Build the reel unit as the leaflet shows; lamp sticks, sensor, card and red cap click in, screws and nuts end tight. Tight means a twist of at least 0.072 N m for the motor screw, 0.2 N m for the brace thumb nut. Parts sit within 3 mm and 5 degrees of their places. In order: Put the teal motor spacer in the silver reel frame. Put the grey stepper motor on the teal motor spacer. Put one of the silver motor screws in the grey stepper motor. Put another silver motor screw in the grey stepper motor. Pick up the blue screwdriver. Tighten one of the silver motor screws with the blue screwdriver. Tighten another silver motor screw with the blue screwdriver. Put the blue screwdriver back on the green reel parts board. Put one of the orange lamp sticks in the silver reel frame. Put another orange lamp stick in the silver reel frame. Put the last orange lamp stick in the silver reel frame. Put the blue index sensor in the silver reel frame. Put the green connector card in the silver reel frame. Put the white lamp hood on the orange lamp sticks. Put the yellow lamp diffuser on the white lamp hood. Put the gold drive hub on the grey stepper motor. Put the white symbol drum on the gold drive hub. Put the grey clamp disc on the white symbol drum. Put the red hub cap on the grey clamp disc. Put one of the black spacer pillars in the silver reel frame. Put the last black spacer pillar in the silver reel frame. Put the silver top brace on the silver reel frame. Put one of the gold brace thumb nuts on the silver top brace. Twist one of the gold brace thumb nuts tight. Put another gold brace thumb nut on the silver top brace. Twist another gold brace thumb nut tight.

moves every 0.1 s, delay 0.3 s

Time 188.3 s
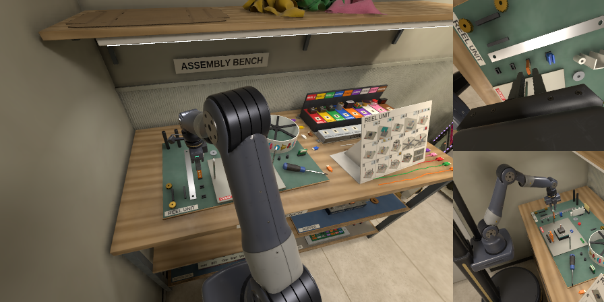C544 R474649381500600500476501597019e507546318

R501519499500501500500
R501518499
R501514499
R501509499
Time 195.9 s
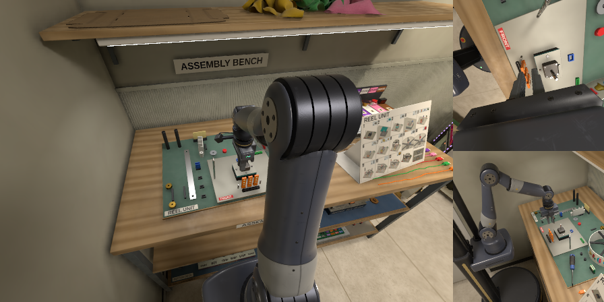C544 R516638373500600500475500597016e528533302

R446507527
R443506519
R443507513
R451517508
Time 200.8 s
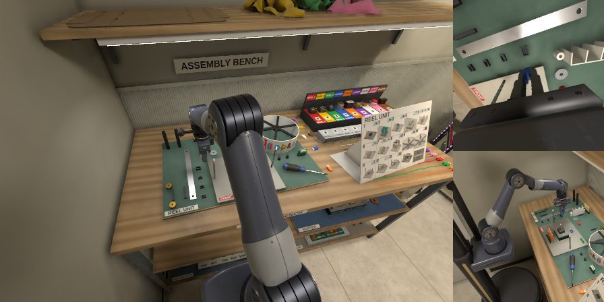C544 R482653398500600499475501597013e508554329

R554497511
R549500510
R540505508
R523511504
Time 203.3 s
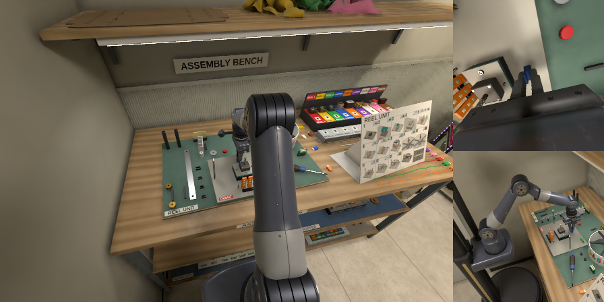C544 R519661406500600500475500597013e526556336

R500499499
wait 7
R500499499500500500510
R500499499500500500509
hold
hold
hold
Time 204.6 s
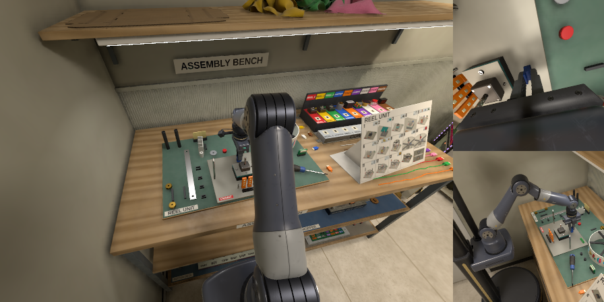C544 R519661406500600500475500597017e526556336

hold
R501487499
R502474499
R505461500500502500500
R511457501500506500500
R526469503500515500500
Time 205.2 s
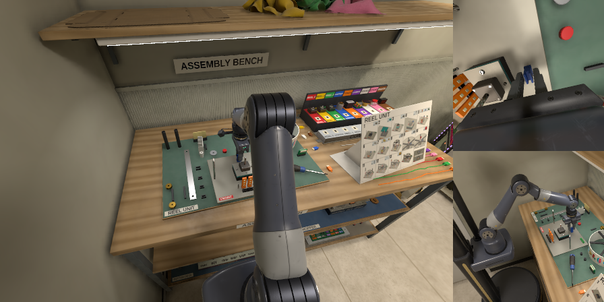C544 R519660406501600500475501597022e526556335

R542486506500523500535
R553497508500529500500
R559499508500533500500
R560499508500533500500
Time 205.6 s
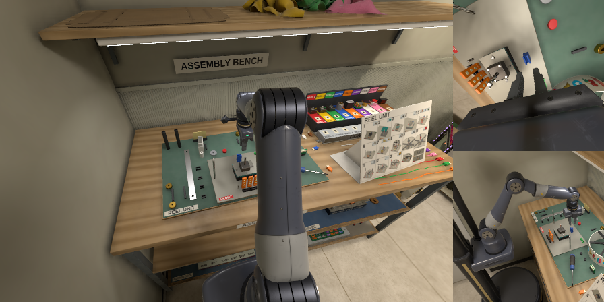C544 R523645406501600500482500598022e529550330

R561499509501534500500
R561499509501534499500
R560499508500534499500
R560498508500534500500
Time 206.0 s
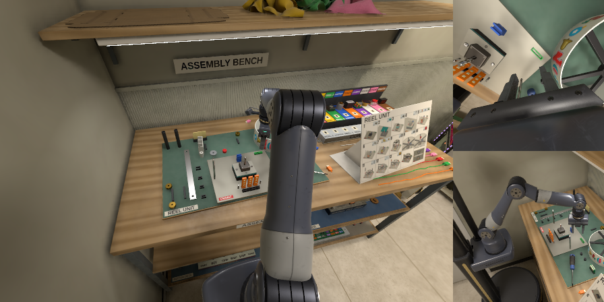C544 R549643410500600499532501595052e540553333

R559499508500532500500
R554499507500529500500
R547502507500526499500
R538512505501522499500
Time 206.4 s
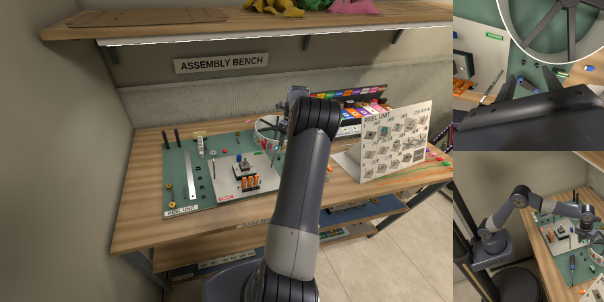C544 R575643414500600500575500566057e552560337

R528522503501516500500
R515524501500509500500
R505521500
R500512500
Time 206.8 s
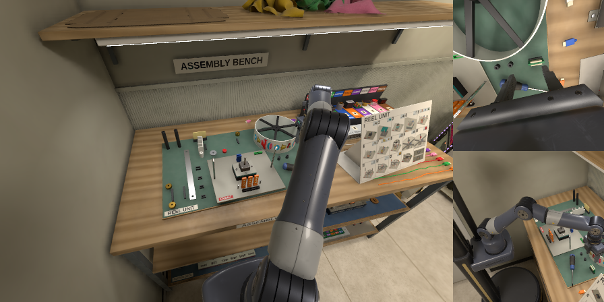C544 R596645417500600500595500532057e563571341

hold
R499499499
hold
R499500499
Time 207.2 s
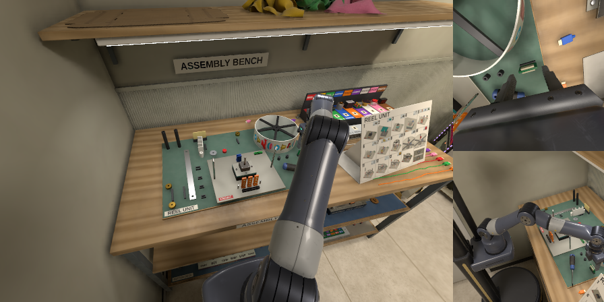C544 R600654418500600499597500524057e565576343

R500506499
R500514498
R500518498
R499518498
R499514499
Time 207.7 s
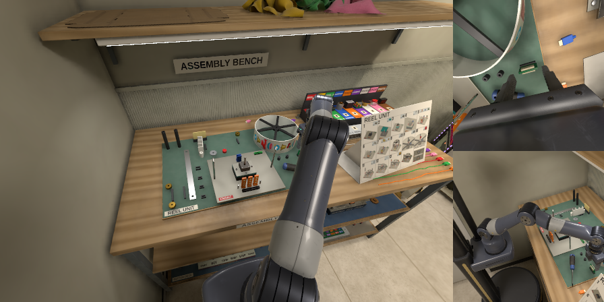C544 R600655418500600500597500525057e565577343

R499509499
R500503499
hold
R500499499500500500476
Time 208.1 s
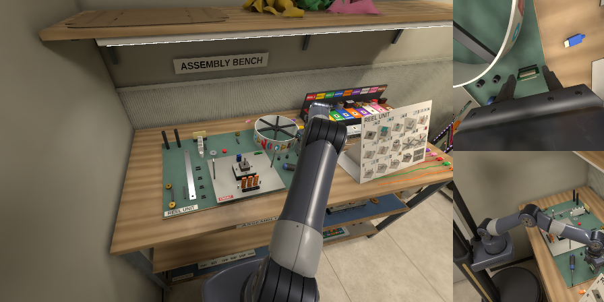C544 R600662417500600499597500525057e566579344

hold
hold
hold
hold
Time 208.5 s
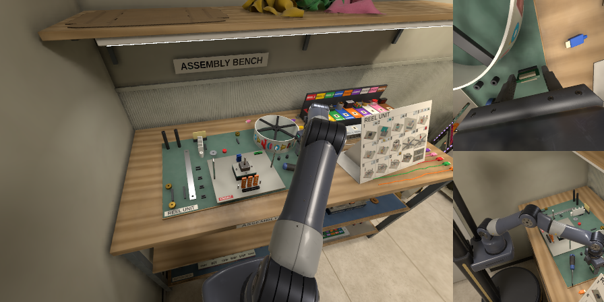C544 R600664417500600499597500525051e566579345

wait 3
R499499499
hold
R499499499
R499499499
hold
R499497499
R500489499
R497481498
R483480493
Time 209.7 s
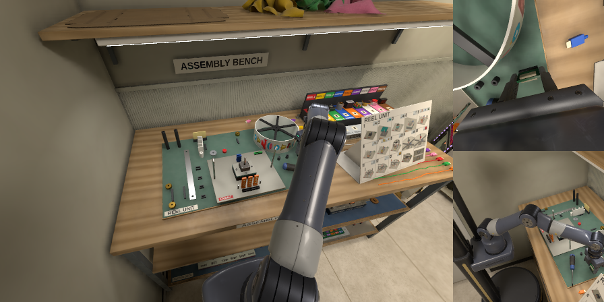C544 R599664417500600499597500525045e566579345

R466485487
R453490483
R446493483
R442493489
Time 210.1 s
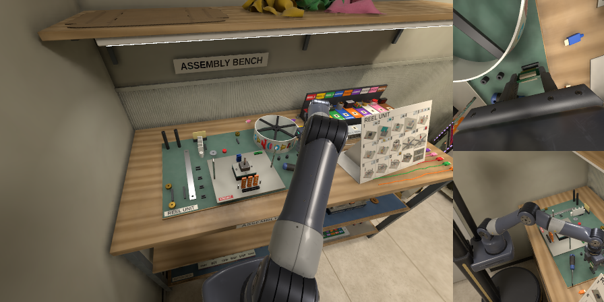C544 R596658416500600499597500524045e564574343

R442493496
R443494505
R444495512
R448496516
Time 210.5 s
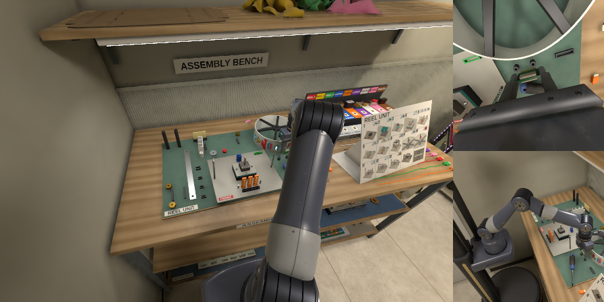C544 R577655411501600500597499525045e552561337

R457500514
R475509508
R492516503
R500511500
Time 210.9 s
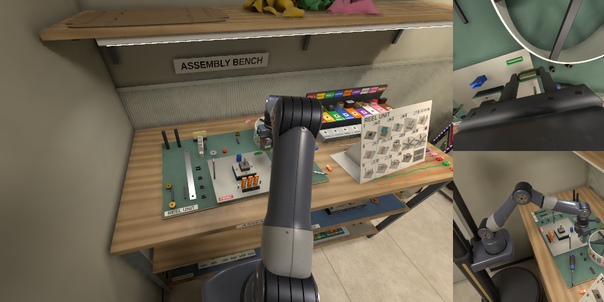C544 R550653415501600499597500525045e541560339

R501504499
hold
hold
R501502499
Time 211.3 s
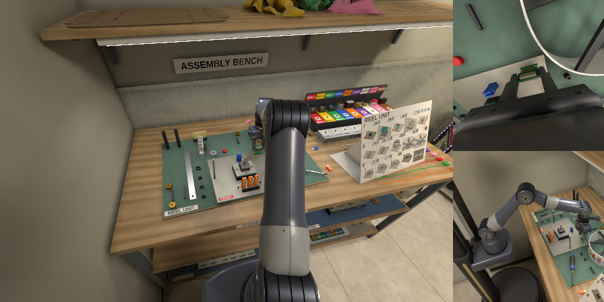C544 R544658418500600499597500525045e538563342

R501505498
R501506498
R501505499500501500500
R501505499
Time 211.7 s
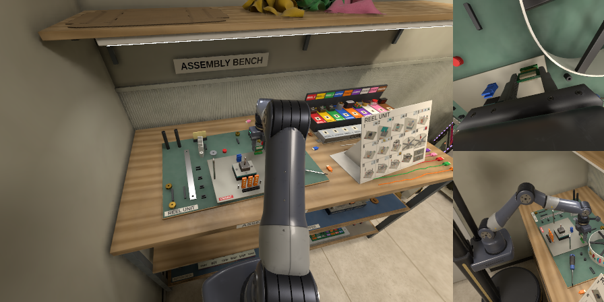C544 R544659418500600499597500525045e538563342

R500508499
R500510499
R500510499
hold
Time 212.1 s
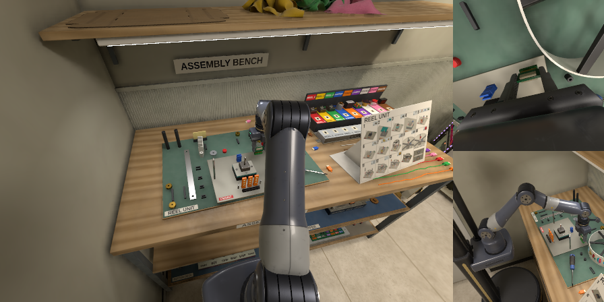C544 R544660418500600499597500524045e538564343

hold
hold
R500503499
R500501499
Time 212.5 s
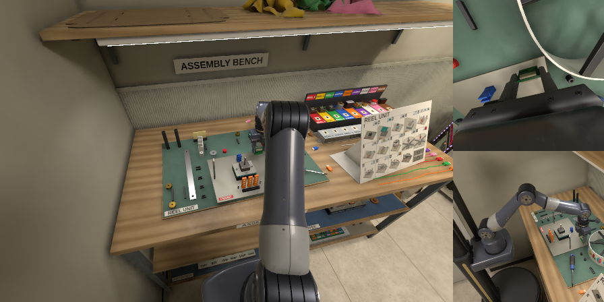C544 R544661418500600500597500524045e538565343

R500499499
R500498499
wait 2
R500498499500500500510
R500498499500500500509
hold
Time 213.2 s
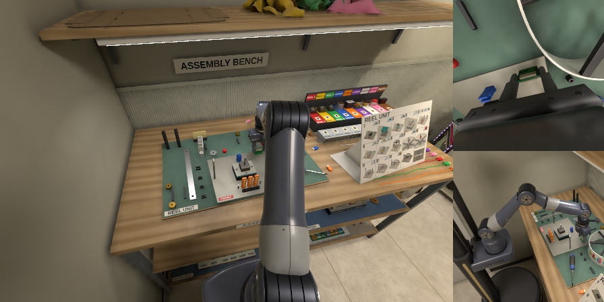C544 R544661417500600499597500524045e538565343

hold
hold
hold
R500488499
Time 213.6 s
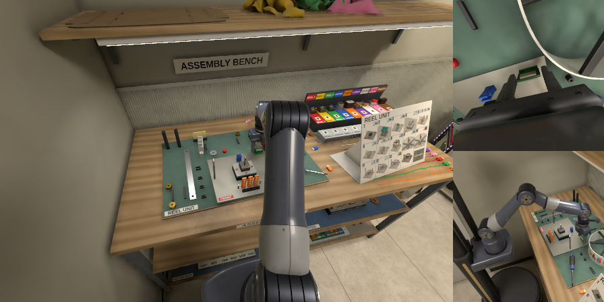C544 R544661418500600499597500524054e538565343

R500476499
R497462500500502500500
R491458500500506500500
R478470502500514500500
R465489503500523500540
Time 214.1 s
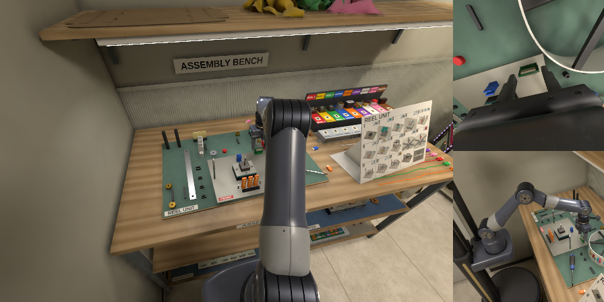C544 R544654418500600499597500523054e538563341

R454498506500530499540
R448501506500534500538
R446502506501535500500
R445501506501537500500
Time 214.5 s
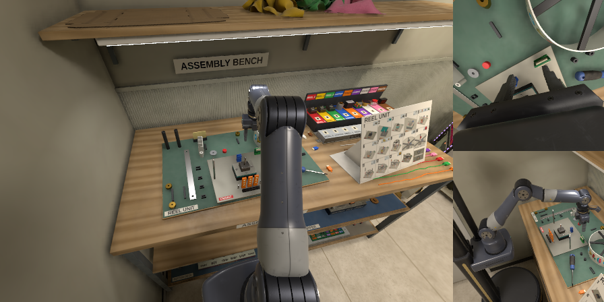C544 R532644419501600499600499497063e533560339

R444501507500537500500
R443502507500538500500
R445502506500536500500
R448501506501535501500
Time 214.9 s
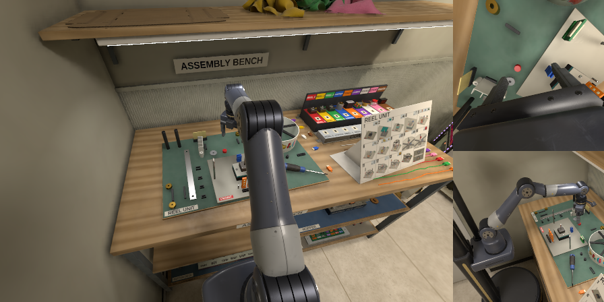C544 R509645422501600499585499447096e522564341

R453501506501532501500
R461501504500527500500
R467501503500522500500
R474503503501517500500
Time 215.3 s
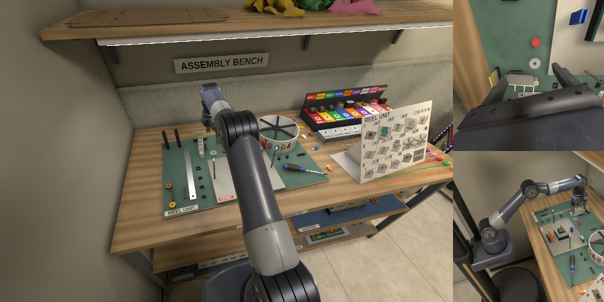C544 R485646426501600499546499411096e510574345

R484507502501511501500
R491512501500506501500
R497508500500503500500
R500503499500501500500
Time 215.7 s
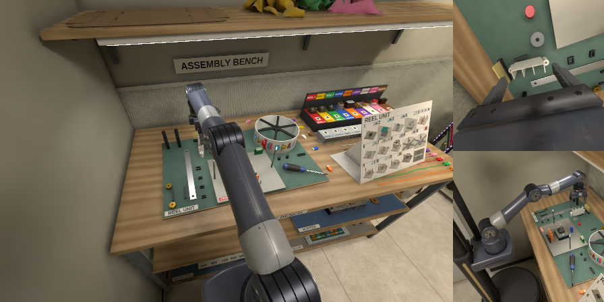C544 R472647427501600499518499402096e502585348

hold
hold
hold
hold
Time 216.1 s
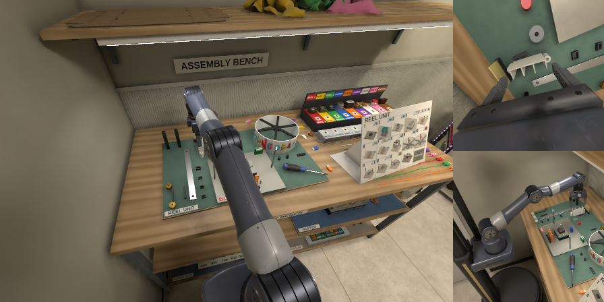C544 R470650428501600499513499401096e501589349

R503499499
hold
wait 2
R501506499
R501513499
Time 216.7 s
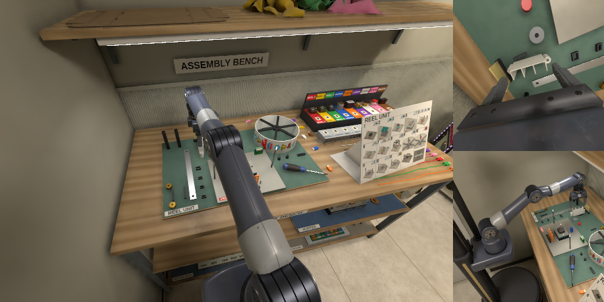C544 R471650428501600499514499401096e501588349

R501517499
R501516499
R501512499
R501508499
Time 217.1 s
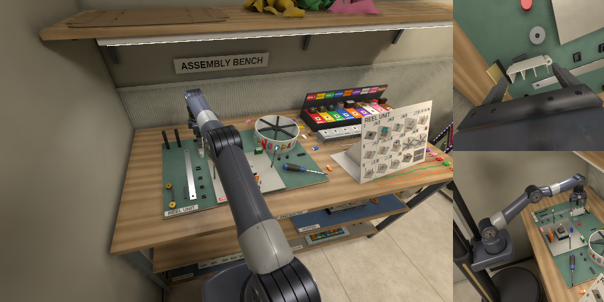C544 R471654428501600499514499401096e501589349

R501504500
hold
R501499499
R500499499500500500475
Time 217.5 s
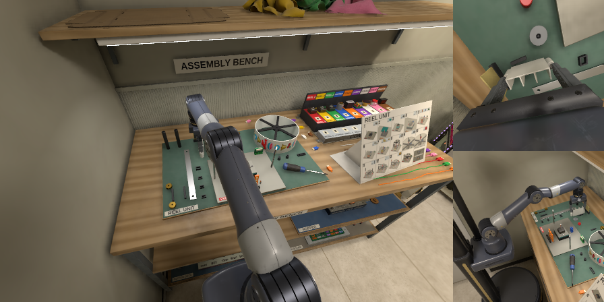C544 R471659428501600499514499401096e501590350

R500499499
R501499499
hold
hold
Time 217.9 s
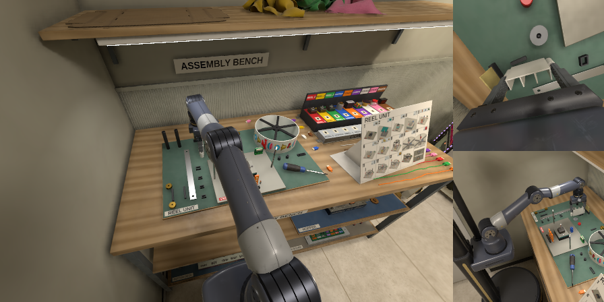C544 R471659428501600499514499401087e501590350

hold
R501488499
R502477497501498500500
R507474488501492500500
R514478477500486500500
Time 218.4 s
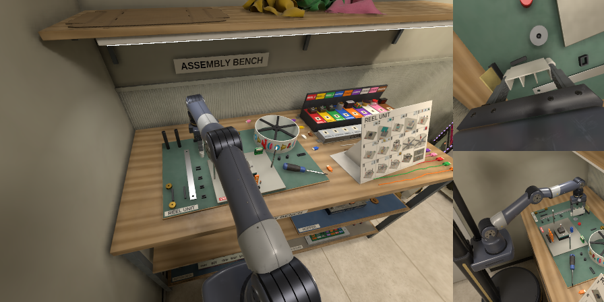C544 R471659428501600499514499401082e501590350

R521483467499479501500
R525486459499474501500
R528487454500470500500
R532487451500468499500
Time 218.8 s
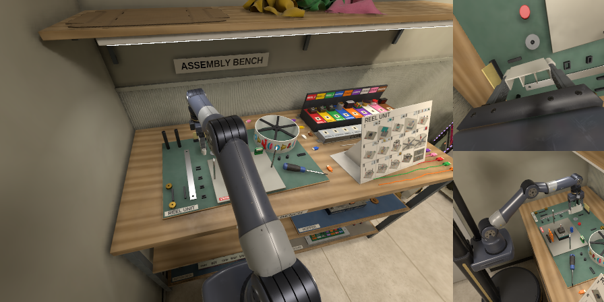C544 R475649421501600500528500404082e503577345

R536487451499467499500
R538487454499467500500
R541486457499466500500
R544486459499466500500
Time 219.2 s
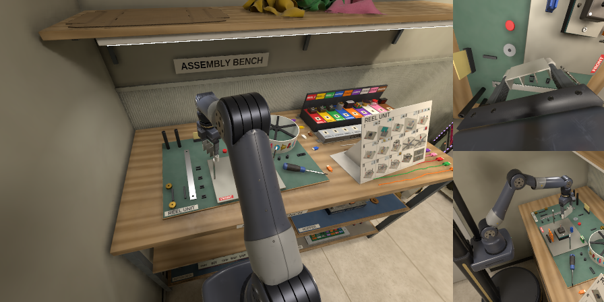C544 R487644402500600501568500426082e511554330

R547487463499466499500
R548487466500467499500
R546488470500469500500
R541490474499473500500
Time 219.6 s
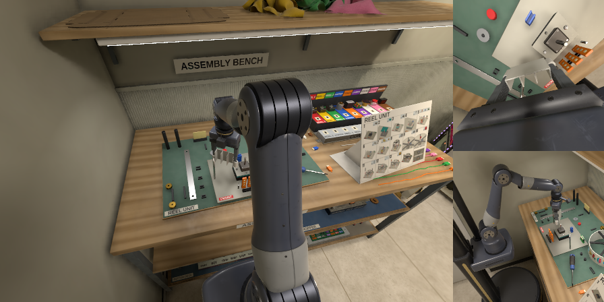C544 R504638384500600500595500468082e521540314

R535493479499477499500
R527498483499482499500
R516508490499490499500
R506515497500497500500
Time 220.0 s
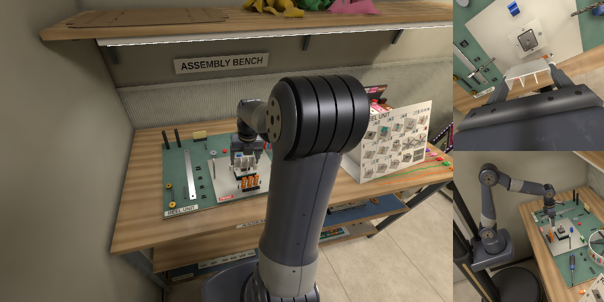C544 R523634372500600500599500512082e529533300

R500512500
R500504500500500500500
hold
hold
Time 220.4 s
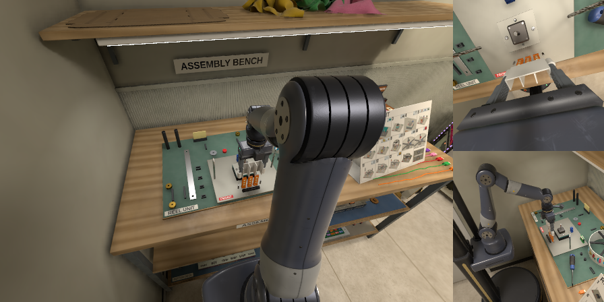C544 R529638368500600500597500524082e531532298

hold
hold
R500500500
R499500500
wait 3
R501505499
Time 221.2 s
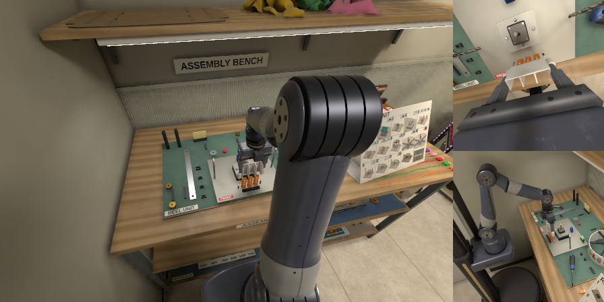C544 R528638368500600500597500524082e531532299

R501511499501500500500
R501518499
R501521499
R501520499
R500515500
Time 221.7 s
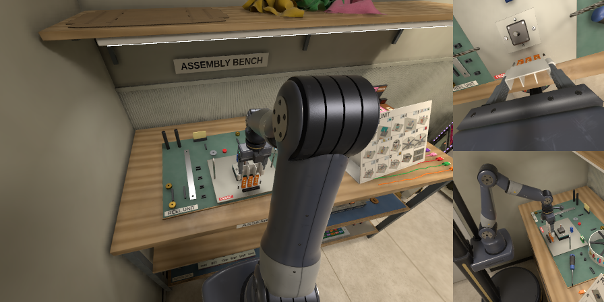C544 R528641368500600500597500524082e531533300

R500508500
hold
hold
hold
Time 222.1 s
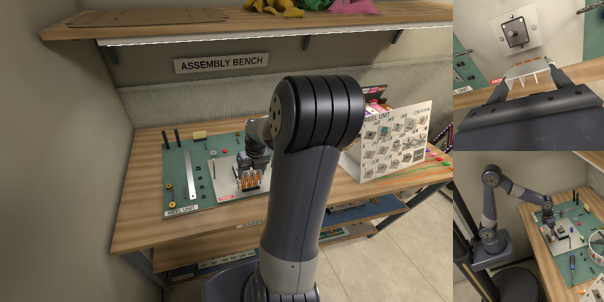C544 R528649368500600501597500524082e531535305

R501500500
R501502500
R500503499
R500504499
R500504499
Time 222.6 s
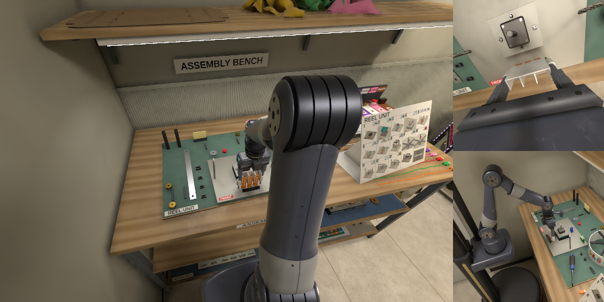C544 R529650368500600501597500524082e531535305

R501505499
R500505500
R500504500
R500504500
